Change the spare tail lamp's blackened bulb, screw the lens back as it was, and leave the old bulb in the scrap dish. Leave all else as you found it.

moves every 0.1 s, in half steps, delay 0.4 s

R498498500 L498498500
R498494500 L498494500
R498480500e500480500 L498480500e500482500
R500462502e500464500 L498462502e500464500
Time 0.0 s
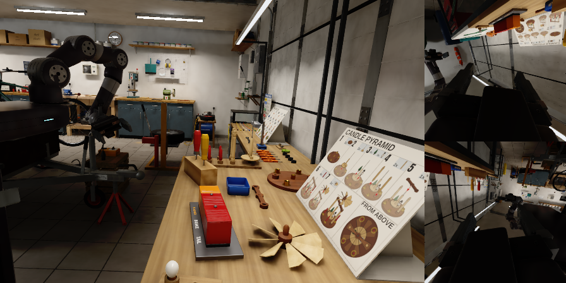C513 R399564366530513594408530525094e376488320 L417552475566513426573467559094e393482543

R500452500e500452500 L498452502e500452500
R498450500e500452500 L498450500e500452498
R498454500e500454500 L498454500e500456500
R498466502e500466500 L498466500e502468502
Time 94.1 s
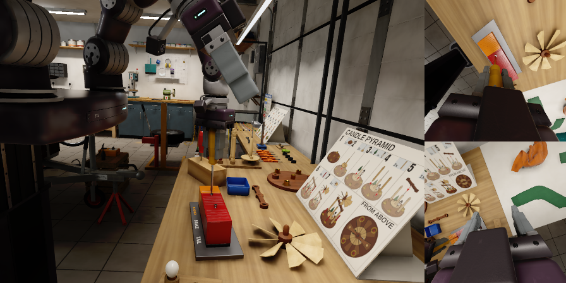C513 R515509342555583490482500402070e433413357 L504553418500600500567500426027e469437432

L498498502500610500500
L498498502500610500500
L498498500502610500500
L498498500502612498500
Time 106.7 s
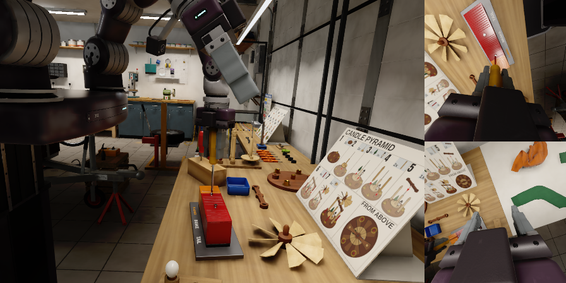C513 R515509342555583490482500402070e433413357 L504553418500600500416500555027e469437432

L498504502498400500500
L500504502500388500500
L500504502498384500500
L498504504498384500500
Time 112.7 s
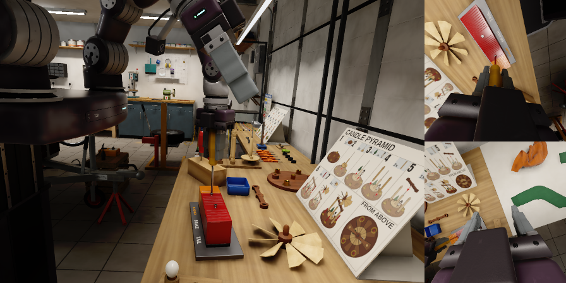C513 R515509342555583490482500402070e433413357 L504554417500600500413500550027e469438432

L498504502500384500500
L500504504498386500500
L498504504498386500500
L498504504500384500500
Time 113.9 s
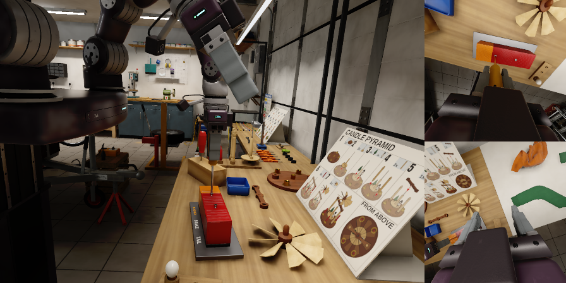C513 R515509342555583490482500402070e433413357 L504554418500600500534500406027e469437432

L498504502498384500500
L498504502498384500500
L498504502498384502500
L498504502498384502500
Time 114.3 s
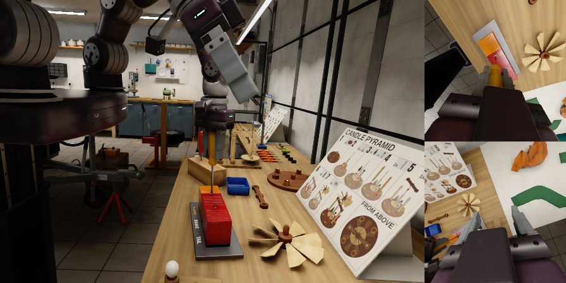C513 R515509342555583490482500402070e433413357 L504554417500600500593500462027e469437432

L498504502500384500500
L498502500500394500500
L498496502500438500500
L498492502500490500500
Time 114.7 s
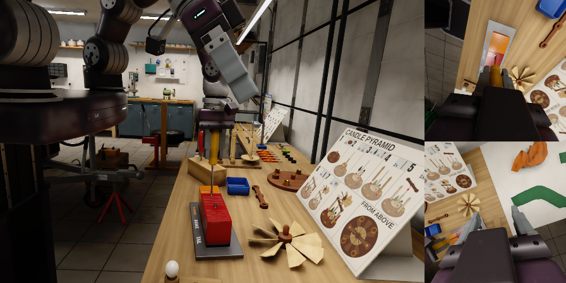C513 R515509342555583490482500402070e433413357 L504554418499600500590501544027e469437432

L496492502500546500500
L496494502500590500500
L496496502500608500500
L498498500502612498500
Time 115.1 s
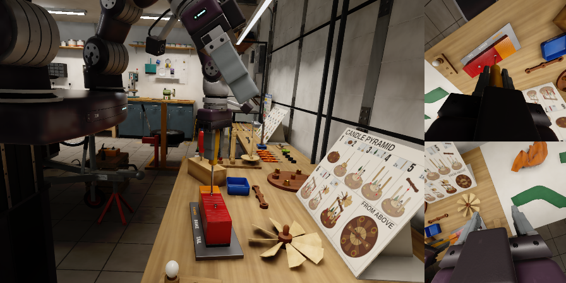C513 R515509342555583490482500402070e433413357 L504553418500600500562500578027e469437432

L498498500502612498500
L498498502500612500500
L498498504500614500500
L498498502500614500500
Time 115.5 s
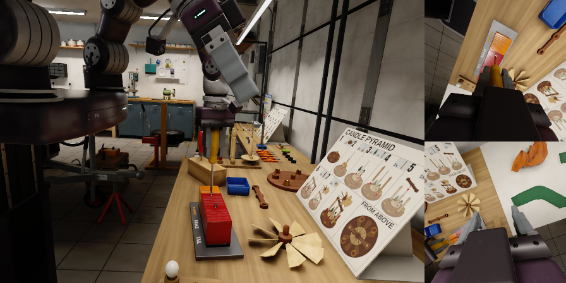C513 R515509342555583490482500402070e433413357 L503553418500600500599500517027e469437432

L498498502502612500500
L498498502502612498500
L498498500500612498500
L498498500500614500500
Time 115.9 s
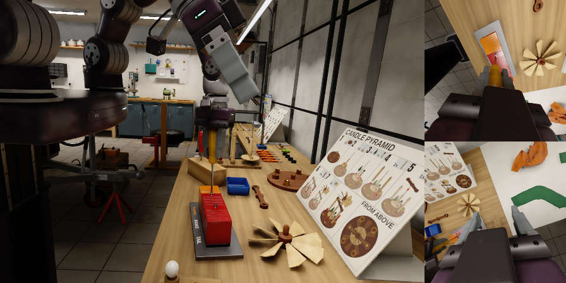C513 R515509342555583490482500402070e433413357 L504553418500600500579500438027e469437433

L498498502502614500500
L500498502502612498500
L498498500502612498500
L498498500502614500500
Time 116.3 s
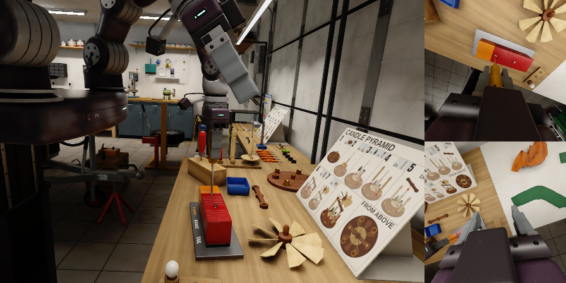C513 R515509342555583490482500402070e433413357 L504552418500600500507500400027e469437433

L498498500502614500500
L498498502500612500500
L498498502500612498500
L498498500500612498500
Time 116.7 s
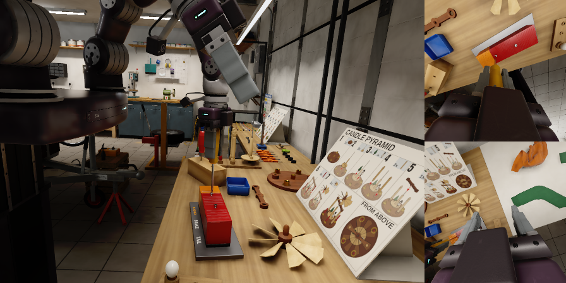C513 R515509342555583490482500402070e433413357 L504553418500600500439501421027e468437433

L498498500502614498500
L498498500502608500500
L498498500500582500500
L498498500500552500500
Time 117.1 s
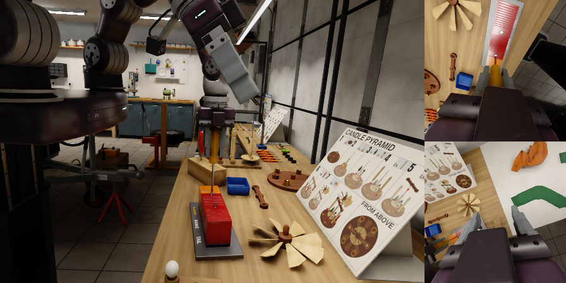C513 R515509342555583490482500402070e433413357 L504553418500600500400500502027e469437433

L498498502500526498500
hold
hold
hold
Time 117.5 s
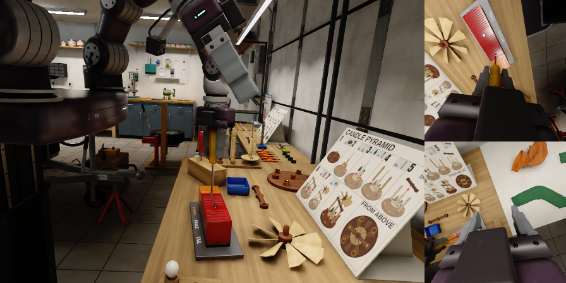C513 R515509342555583490482500402070e433413357 L504553417500600500420500559027e469437433

L498504500
L498510500500498502500
L498508500500480502500
L498504502500456500500
L498504502500424498500
